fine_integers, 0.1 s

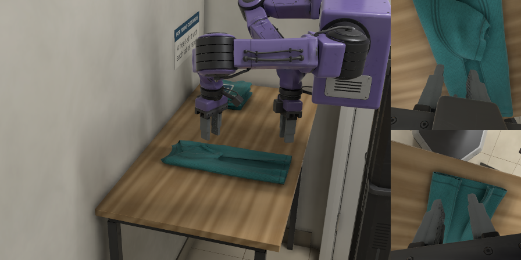R 189 -27 101, -1 12 -99, -37 92 12, 36. L 415 32 113, 1 -2 -100, -51 -86 1, 36. Base. Camera 144 1452 842, 20 -87 -45, -97 -22 1
18869,-2723,10120,-5964,30626,1946,3590,41494,3213,11329,30131,-8304,256,3557,0,0,0

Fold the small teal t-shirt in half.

18870,-3735,9513,-8885,29909,1739,3591,38880,6462,10717,29182,-11148,229,3557,-8,0,-3
